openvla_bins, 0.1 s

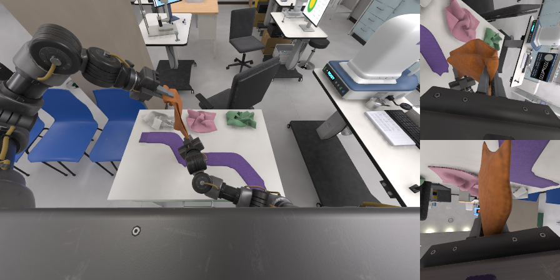R -115 -8 731, -28 -49 82, -87 49 0, 20. L -155 -168 530, 63 10 77, 74 -38 -55, 7. Base. Camera 1553, 0 -53 -85

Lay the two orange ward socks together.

129 130 130 127 129 128 46 128 128 128 128 128 128 10 128 128 128
